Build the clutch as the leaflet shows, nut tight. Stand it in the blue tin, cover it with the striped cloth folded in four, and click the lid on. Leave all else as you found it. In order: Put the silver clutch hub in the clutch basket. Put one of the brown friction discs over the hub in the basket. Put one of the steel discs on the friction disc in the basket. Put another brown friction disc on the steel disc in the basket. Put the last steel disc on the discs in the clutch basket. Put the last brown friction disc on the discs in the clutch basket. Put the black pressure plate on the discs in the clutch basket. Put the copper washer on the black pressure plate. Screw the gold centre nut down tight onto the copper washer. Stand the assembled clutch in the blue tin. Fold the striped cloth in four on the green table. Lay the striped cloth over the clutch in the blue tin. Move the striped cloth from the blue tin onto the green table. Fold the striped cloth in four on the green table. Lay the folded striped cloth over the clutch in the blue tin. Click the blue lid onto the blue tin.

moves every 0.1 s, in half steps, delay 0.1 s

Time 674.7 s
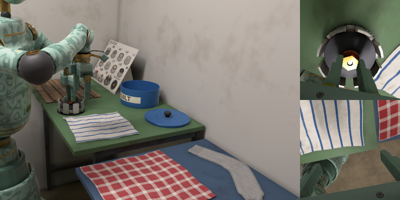C519 R445592518500600500550500413110e429551449 L419623587501600500571500430038e411593654

L498498500500492502500
L500498500500454500500
L500500500500414500500
L500500500500392500500e510474511
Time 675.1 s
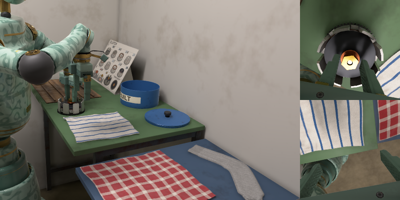C519 R445592517500600500550500413110e429551449 L419623587501600501589500455038e412589655

L498498500500388500500
L498498500500388500500
L498498500500388500500e511470509
L500498500500388500500
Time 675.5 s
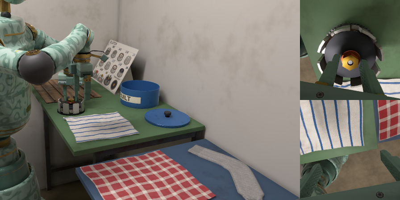C519 R445592517500600500550500413110e429551449 L419623587500600501594499533038e415583657

L500498500500388500500
L500498500500388500500
L498500500500388500500e507476505
L498500500500390500500
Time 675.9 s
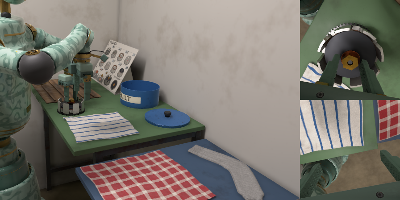C519 R445592517500600500550500413110e429551449 L419623587500600500541500591038e417577658

L498498500500388500500
L500498498500388500500
L500498498500388500500e506476499
L500500500500388500500
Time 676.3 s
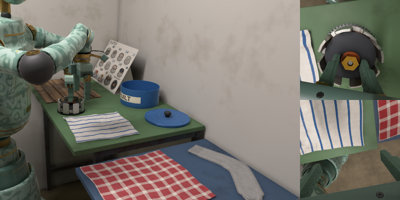C519 R445592517500600500550500413110e429551449 L419623587501600500463500593038e418571659

L498500500500388500500
L498498500500388500500
L500498498500388500500e508476497
L498498500500388502500
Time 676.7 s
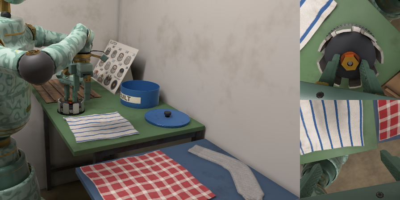C519 R446592517500600500550500413110e429551449 L419623587501600500407501538038e420566659

L498500500500388502500
L500498500500390500500
L500498500500388500500e504478497
L500498500500388500500
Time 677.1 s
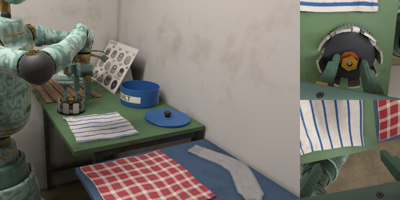C519 R445592517500600500550500413110e429551449 L419622587501600500409501460038e421560659

L498500500500388500500
L498500500500388500500
L498498500500394502500e503480496
L500498500500432502500
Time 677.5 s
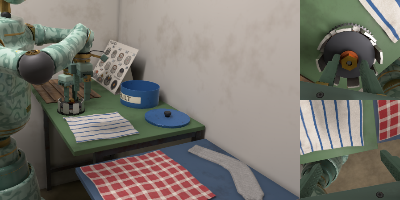C519 R445592517500600500550500413110e429551449 L419623587501600500464501407038e422555658

L500500500500474500500
hold
hold
L498498500500500500462
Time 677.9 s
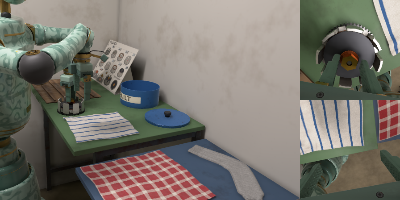C519 R445592517500600500550500413110e429551449 L419623587501600500476500403038e422555658

hold
hold
hold
L498498498500508500500
L498498498500546500500
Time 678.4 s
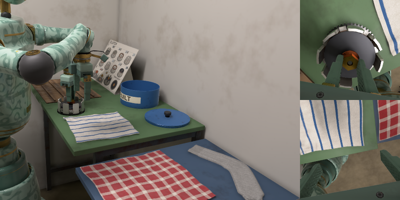C519 R446592517500600500550500413110e429551449 L419623587501600500475501403026e422555658

L498498498500586500500
L498498498500608500500
L498498498500612500500e495530505
L500498500500612500500
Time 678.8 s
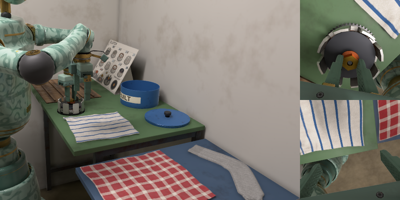C519 R446592518500600500550500413110e429551449 L419623587501600500425501434026e421559658

L500498500500614500500
L500498500500614500500
L500500500500612500500
L500500500500612500500e494530501
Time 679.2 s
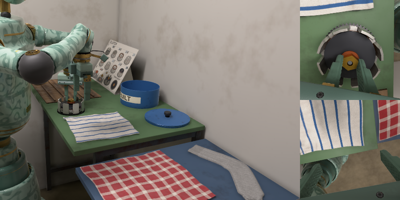C519 R445592517500600500550500413110e429551449 L419623587501600501400501509026e420564659

L500500500500612500500
L500500500500612500500
L500500500500612500500
L500500500500612500500e492530499
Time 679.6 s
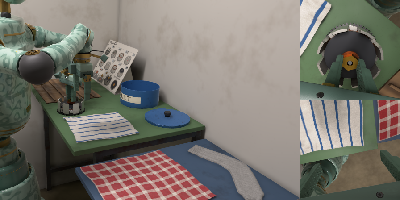C519 R445592517500600500550500413110e429551449 L419623587501600501437500578026e419569659

L500500500500612500500
L500500500500612500500
L500500500500612500500
L500500500500612500500e491532495
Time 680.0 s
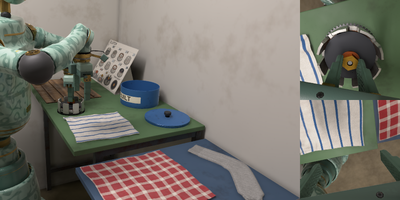C519 R445592517500600500550500413110e429551449 L419623587501600500523499597026e417575659

L500500500500612500500
L498500498500612500500
L498500498500612500500e489532493
L498500498500612502500
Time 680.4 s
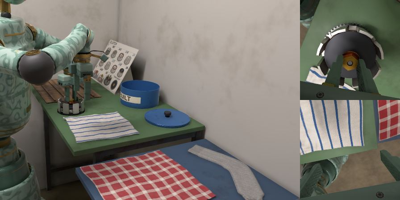C519 R446592518500600500550500413110e429551449 L419623587501600500586499551026e415581658

L498500500500612500500
L498500500500612500500e487534492
L498500500500612500500
L498500498500612500500
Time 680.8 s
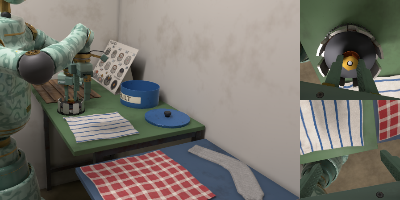C519 R446592517500600500550500413110e429551449 L419623587501600501599499484026e413588656

L500500498500606500500
L500500498500568502500e491524491
L498500498500526500500
hold
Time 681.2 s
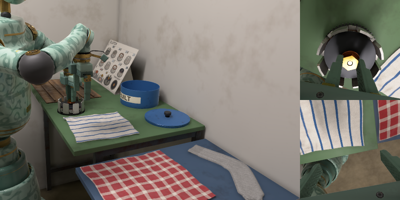C519 R445592518500600500550500413110e429551449 L419623587501600501572500431026e411592655

hold
L498500498500500500512
hold
hold
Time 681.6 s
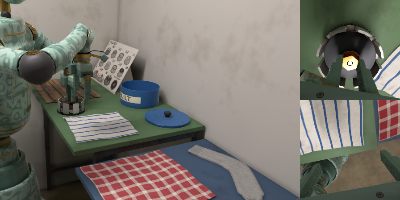C519 R445592518500600500550500413110e429551449 L419623587501600501571500430038e411592654

hold
L500498500500492500500
L500498500500454500500
L500498500500414500500
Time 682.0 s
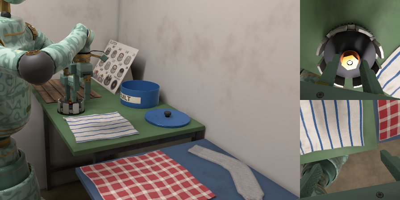C519 R445592517500600500550500413110e429551449 L419623587501600501580500440038e412591655

L500498500500392500500
L500500500500388500500e510472511
L498500500500388500500
L498498500500388500500
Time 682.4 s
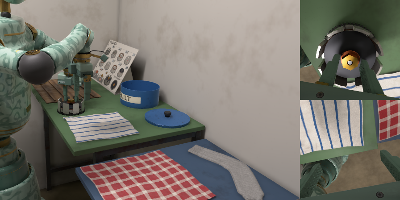C519 R446592517500600500550500413110e429551449 L419623587500600501599499514038e414584657

L498498500500388500500e509472509
L500498500500388500500
L500500500500390500500
L500498500500388498500
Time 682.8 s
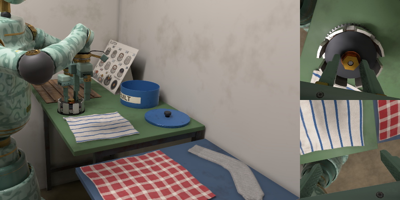C519 R446592518500600500550500413110e429551449 L419623587500600500559500581038e416578658

L498498500500388500500e508476503
L498498500500388500500
L500500500500388500500
L500498500500388500500
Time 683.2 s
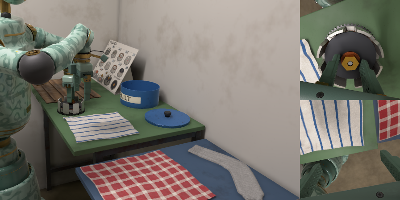C519 R446592518500600500550500413110e429551449 L419623587501600500482500598038e418572659

L498498500500388500500e506476499
L498498500500388500500
L500500498500388500500
L500500498500388500500
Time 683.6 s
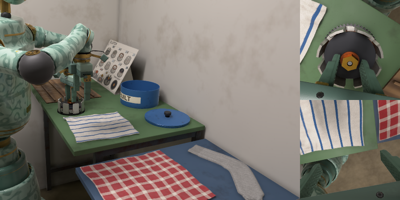C519 R446592518500600500550500413110e429551449 L419623587501600500417501555038e419567659

L498498500500388502500e504478497
L498498500500388502500
L500498500500388500500
L500500500500388500500
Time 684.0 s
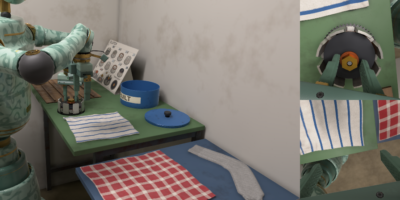C519 R445592518500600500550500413110e429551449 L419623587501600500402501478038e421562659

L498500500500388500500
L498498500500388500500e504480497
L498498498500388500500
L500498500500396500500
